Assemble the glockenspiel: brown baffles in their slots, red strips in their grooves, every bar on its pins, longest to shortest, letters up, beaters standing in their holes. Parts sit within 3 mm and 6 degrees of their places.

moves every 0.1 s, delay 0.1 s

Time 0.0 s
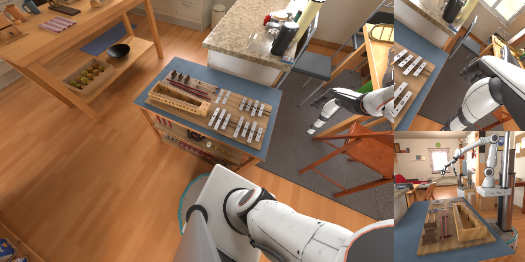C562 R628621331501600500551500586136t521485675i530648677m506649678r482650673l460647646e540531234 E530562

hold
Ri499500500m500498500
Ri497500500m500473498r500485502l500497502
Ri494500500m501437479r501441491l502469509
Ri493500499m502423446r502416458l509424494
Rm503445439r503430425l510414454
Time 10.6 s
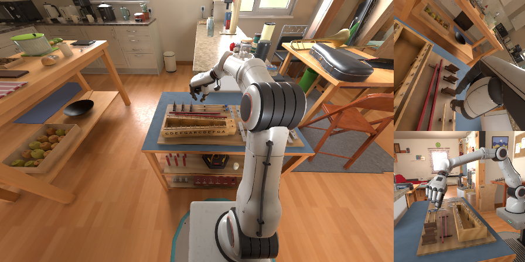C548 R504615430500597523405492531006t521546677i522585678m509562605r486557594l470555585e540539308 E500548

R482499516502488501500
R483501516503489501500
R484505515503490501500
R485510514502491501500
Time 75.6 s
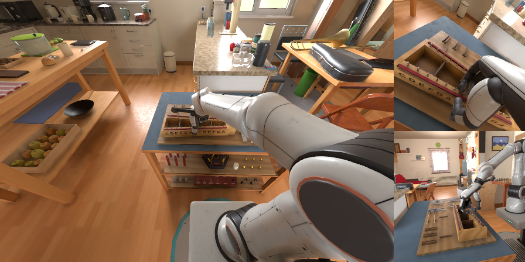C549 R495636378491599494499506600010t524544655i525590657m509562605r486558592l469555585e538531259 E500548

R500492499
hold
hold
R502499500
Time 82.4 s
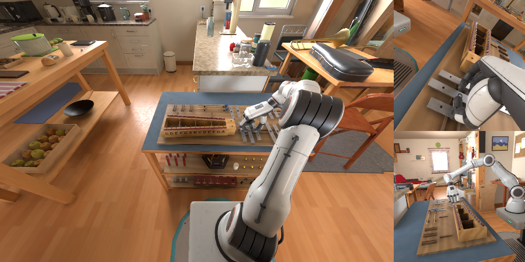C548 R582645384499599484400500506004t525547655i526584657m509561599r486557588l470556580e569548312 E500548

R500493499m500500496r500501496l500501497
R500485500m500500496r499501496l500501497
R500476500
R495468499m500501496r499501497l500501497
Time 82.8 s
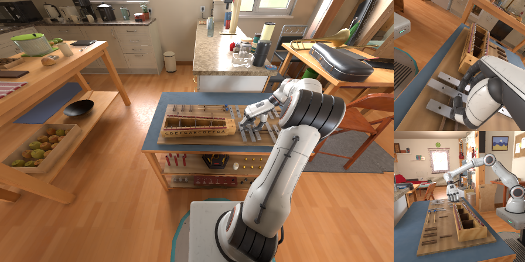C548 R582640384499599485400500506004t525547655i526584657m509561594r486558583l470557576e568547311 E500548

R485462500
R472464501
R458476501m500502498r500502498l500501498
R450488501
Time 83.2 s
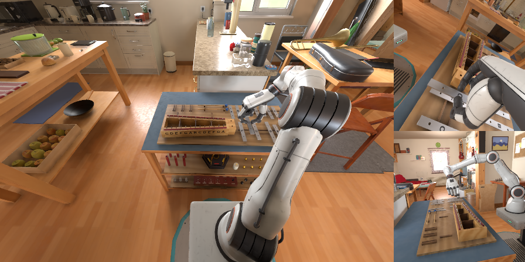C548 R573625385499599485400500506005t525547655i526584657m509562590r486558581l469558573e564543307 E500548

R448494502
R448495502r499502499
R447495501
R447495501
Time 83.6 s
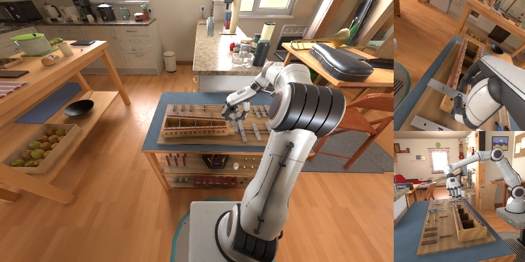C548 R550623386500599484400501506005t525547655i526584657m509564589r486561579l469559572e555538304 E500548

R448495501
R448495502
R448495502
R448496502
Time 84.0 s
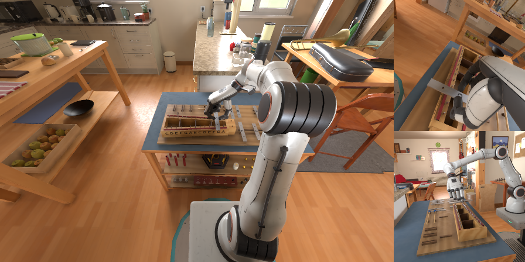C548 R527621387500599484400501505005t525547655i526584657m509564589r485561579l469559572e547536301 E500548

R448496501
R448496501
R448495502
R448496502
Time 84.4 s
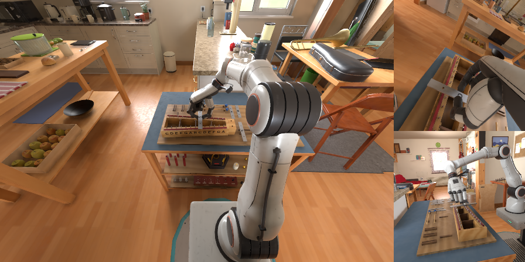C548 R504620388500599484400501505005t525547655i526584657m509564589r485561579l469559572e541535301 E500548

R448498502
R448501502
R449504502
R450506502
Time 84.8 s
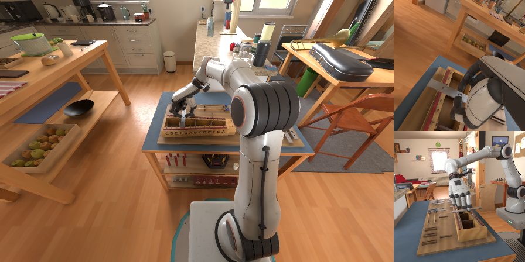C548 R481619389500599484400501505005t525547655i526584657m509564589r485561579l469559572e534537303 E500548

R453508502
R462509501
R475509501
R487507501
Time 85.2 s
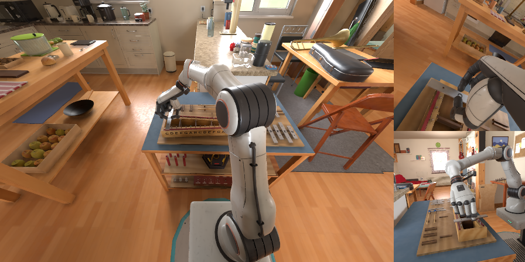C548 R462623390500599484400501505005t525547655i526584657m509564589r485561579l469559572e527540307 E500548

hold
R500500500500500501500
hold
hold
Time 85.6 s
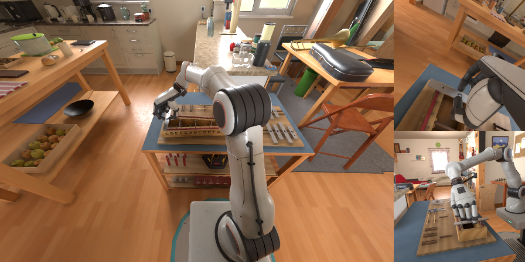C548 R459625390499599484400500505005t525547655i526584657m509564589r485561579l469559572e525541308 E500548

R501499500
R502500502497501499500
R502501502496501499500
R502503501
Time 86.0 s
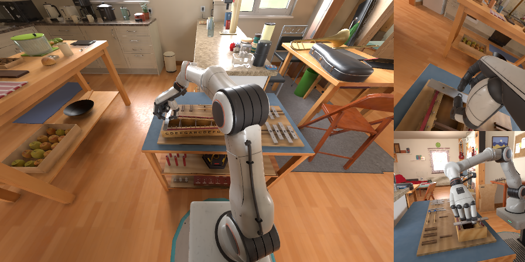C548 R460625391500598481400501506005t525547655i526584657m509564589r485561579l469559572e525542309 E500548

R501502499
R501503499
R501504499
R501504499
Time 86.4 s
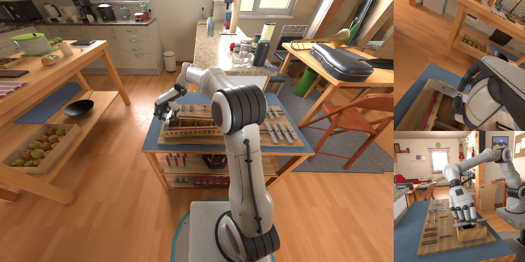C548 R460627391500598480400501506005t525547655i526584657m509564589r485561579l469559572e525543310 E500548

R500503499
R500503499
R501503499
hold
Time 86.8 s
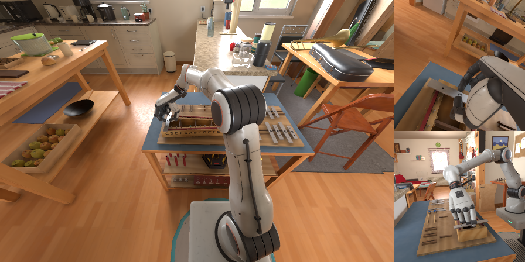C548 R460629391500598480400501506005t525547655i526584657m509564589r485561579l469559572e525543311 E500548

hold
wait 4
R502498499t502511496i501488494
hold
R501499499
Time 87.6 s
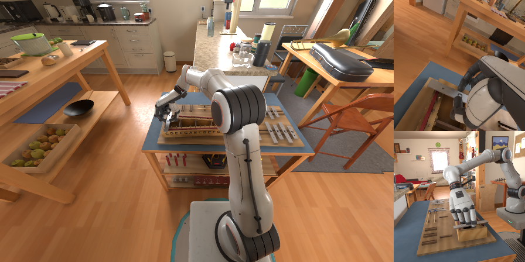C548 R460629391500598481400501506005t525547655i526584657m509564589r485561579l469559572e525543311 E500548

hold
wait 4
Ri502489494
Rt501505498i501495497
Rt500499500i500500501
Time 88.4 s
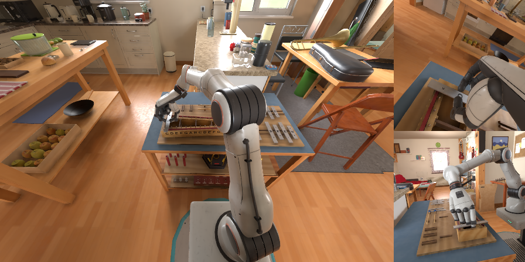C548 R460629391500598481400501506005t524547655i525584657m509564589r485561579l469559572e525543311 E500548

Ri500501500
Rt500498500i500502500
Rt500497500i500503499
Rt500495500i499505500m500499503r500499502l500499502
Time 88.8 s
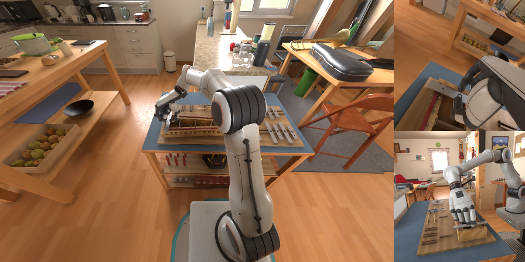C548 R460629391500598481400501506007t524546655i525586657m509564589r485561579l469559572e525543311 E500548

Ri499506500m500499508r500498506l501498505
Rm500499508r500498505l501497508
Ri500502499m500500509r500498509l501499505
Rm500499508r500500506l500500502
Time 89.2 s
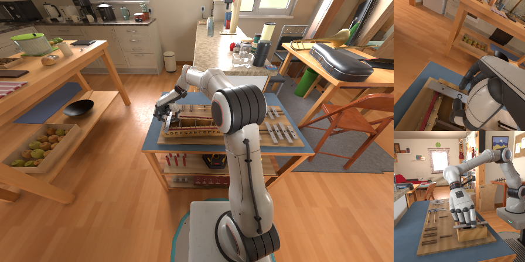C548 R460629391500598481400501506014t524542655i524592657m509563597r485559585l469556578e525543311 E500548

R501496499m500499507r500501505l501500502
R501493499m499500503r500500503l501500502
R501486499m499500502l501500502
R501479500r500499502l500500502
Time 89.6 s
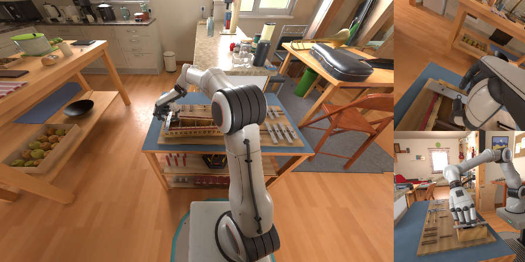C548 R460628391500598480400501506014t524541655i525592656m509562604r486558591l469557581e525543310 E500548

R501476500m500500501r500499502l500500502
R501479499l500500502
R501486499
R501494499l501499501
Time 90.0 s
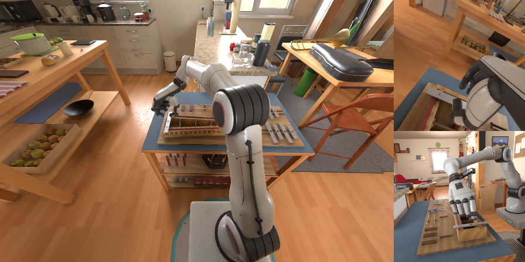C548 R460619391500598481400501506014t524541655i525592656m509562605r486557594l469557583e525542309 E500548

Rl501499501
hold
hold
B501497500
B504488500
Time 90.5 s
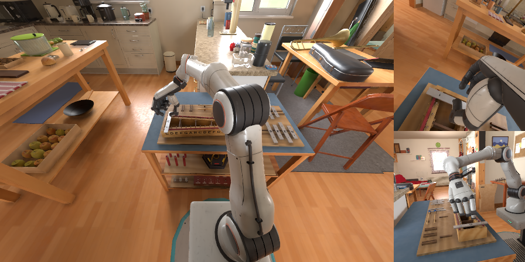C548 R460618391500598481400501506014t524541655i525592656m509562605r486557594l470556584e525542309 E500548

B509476499
B513465499
B517456499
B519449499
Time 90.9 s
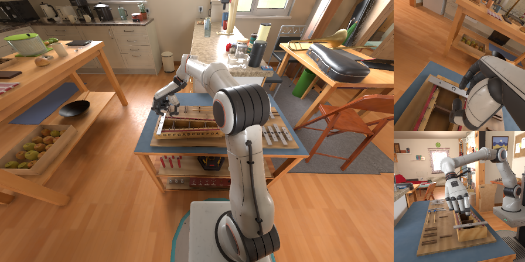C548 R462621391500598481400501507014t524541655i525592656m509562605r486557594l470556584e524545308 E500548

B521444498
B522442498
B522441499
B520444499
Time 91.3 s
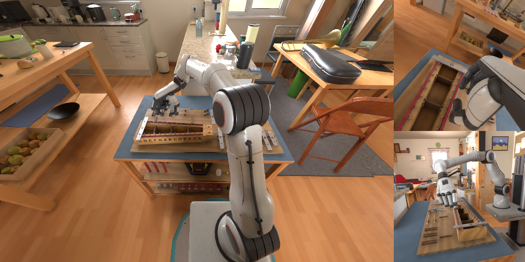C548 R462620395500598480400501507014t524541655i525592656m509562605r486557594l470556584e524544311 E500548

B519448498
B516457498
B513465499
B509475500
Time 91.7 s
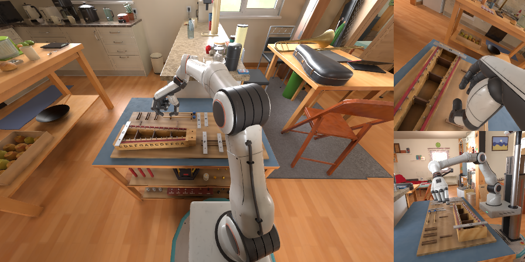C548 R460623390500598480400501506014t524541655i525592656m509562605r486557594l470556584e523546307 E500548

B505486500
hold
hold
hold
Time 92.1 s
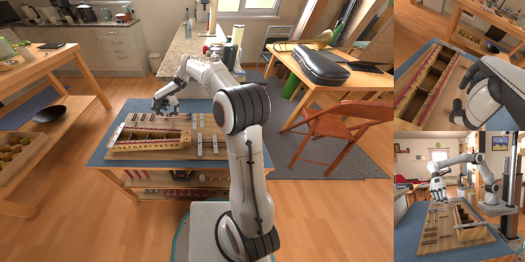C548 R459623386499598480400501507014t524541655i525592656m509562605r486557594l470556584e524547304 E500548

hold
hold
R509500496t500501499i500499500
R519502493t501505498i501496499m500500498r500500498l501500499
R531504490t500501499i500499500m500500501r501500500l501500500
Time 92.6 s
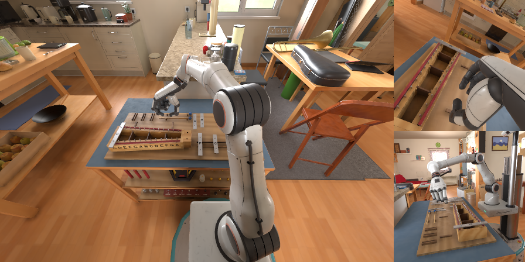C548 R461624386500598481400501507014t524541655i525592656m509562605r486557594l470556584e525546303 E500548

R541506487t501505498i501495498m500500498r500500498l500500499
R546507484501499500500t500499501i500500501m500500501r500500501l500500501
R548508484t500501500i500498500m500501500r499500500l500500501
R549508484t499498501i499501501m500500502r500500501
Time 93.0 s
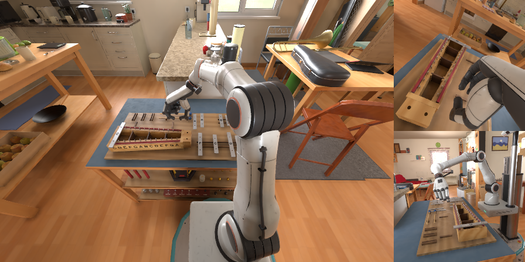C548 R477627380499598482400500507008t525546653i525588655m509562604r486557593l470556583e531541296 E500548

R550508484
R549508483500499500500m500500501
R548508483
R549509483
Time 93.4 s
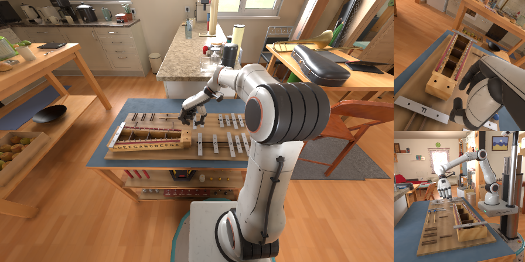C548 R498630378498599483400499506010t524544654i525590656m509561605r486557594l470556584e538537294 E500548

R549509484
R549509484
R549510484500499499500
R548511484
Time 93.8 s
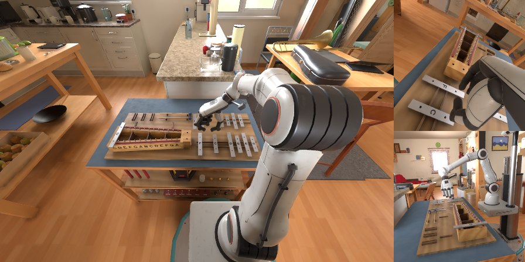C548 R519634371498599483400499506011t524544654i525590656m509562605r486557594l470556584e543535289 E500548

R547513484
R544516485
R540516487500499499500
R530513490
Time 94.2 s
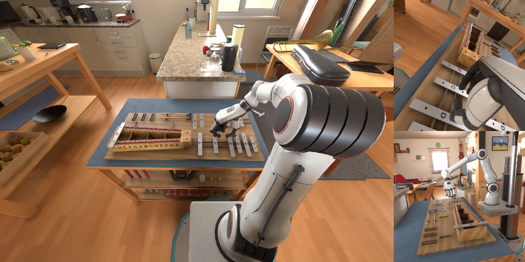C548 R539640364497599484400498505011t524544654i525590656m509562605r486557594l470556584e548535288 E500548

R520508493
R509504497
R503501499
hold
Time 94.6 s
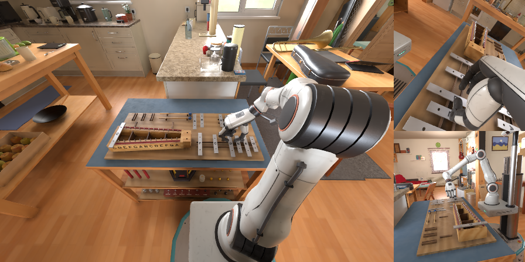C548 R549644361498599485400498505011t524544654i525590656m509562605r486557594l470556584e550536289 E500548

hold
hold
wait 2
R499500500
hold
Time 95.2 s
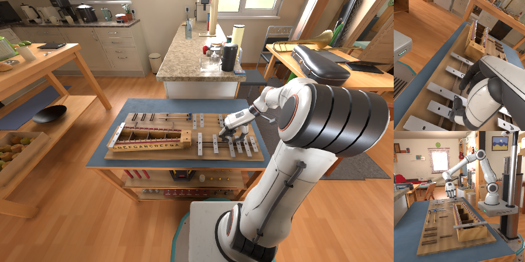C548 R549644361499599484400499504011t524544654i525590656m509562605r486557594l470556584e550536289 E500548

hold
hold
R501500498
R501501497
R501503497
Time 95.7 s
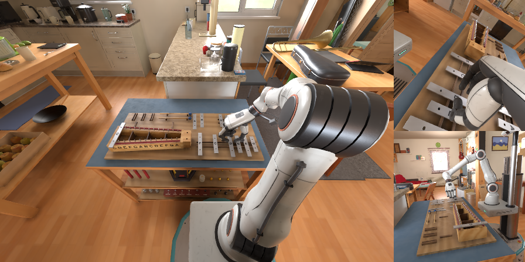C548 R549645361499599484400499504011t524544654i525590656m509562605r486557594l470556584e550536289 E500548

R500503498
R500504498
R500504499
R501504499
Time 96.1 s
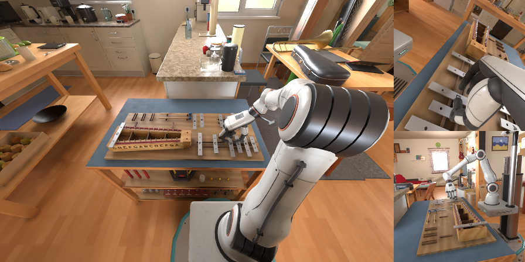C548 R549647360498599484400499504011t524544654i525590656m509562605r486557594l470556584e550536289 E500548

R500504499
R500504499
R500504499
R500503499
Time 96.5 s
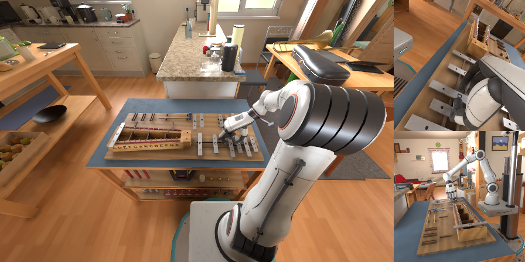C548 R549649360499599484400499504011t524544654i525590656m509562605r486557594l470556584e551536290 E500548

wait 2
Rt500503500i500497500
Rt501505500i501495500
hold
Rt500503500i500495500
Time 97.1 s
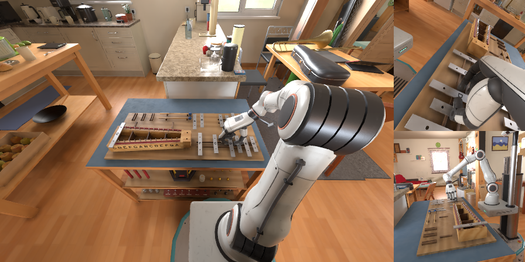C548 R549649360499599484400499504007t524546654i525588657m509562605r486557594l470556584e551537290 E500548

Rt500497500i500495500
Rt500500499i500498498m500500499
Rt500505497i501494496m500500496r500501496l501500497
Rt501511496i501492495m500499495r500500496
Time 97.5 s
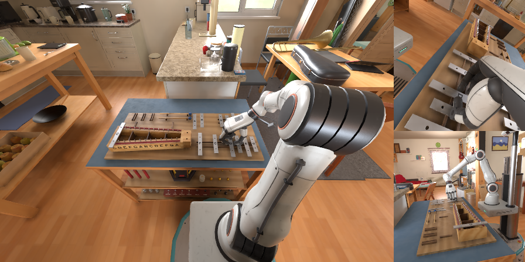C548 R549649360499599484400499504005t524546654i525583657m509562605r486557594l470556584e551537290 E500548

Rt501511496m500500495r500500496l501501496
Rt502512496i502490496m500500495r500500496l501501496
R500499500m500500496r500500496
R500495500t501512495m500500496r500501496l500501497
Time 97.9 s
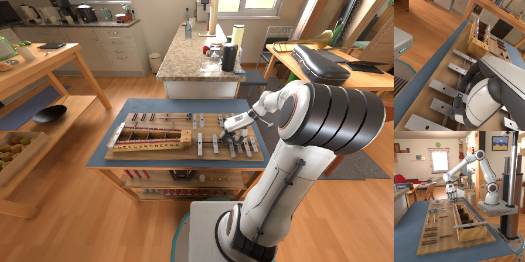C548 R549649360499599484400499504005t524547654i525584656m509562599r486557589l470556580e551537290 E500548

R497491499m500500496r500501496l500501497
R488485500m500500496r499501496l500501497
R478481500i502489494m500500496r499501496l500501497
R466477500
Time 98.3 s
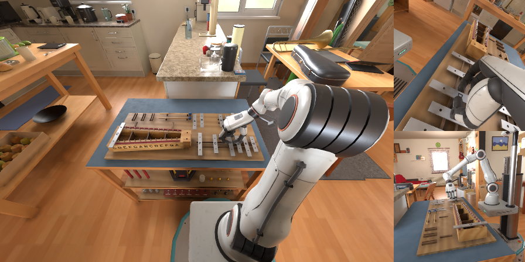C548 R547646361498599485400499504004t524547655i526584657m509561593r486558584l470558576e550536288 E500548

R458474501m500501497r500502497l500501498
R455473501
R454474501m500502498r500502498
R452476501500501501500
